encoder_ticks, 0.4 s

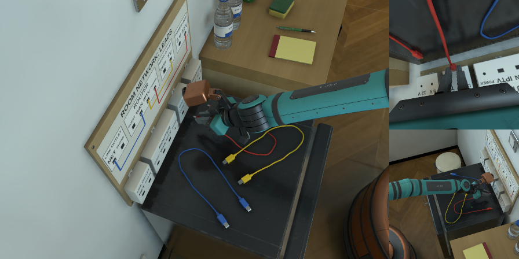R joints -3 18 106 -61 14 71, 940 -4 73, 75 -17 -64, 23 97 0, 13. Camera 755 530 976, 19 -47 -86, -96 -27 -6
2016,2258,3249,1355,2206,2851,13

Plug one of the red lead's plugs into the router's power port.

1976,2261,3212,1519,2198,2656,0
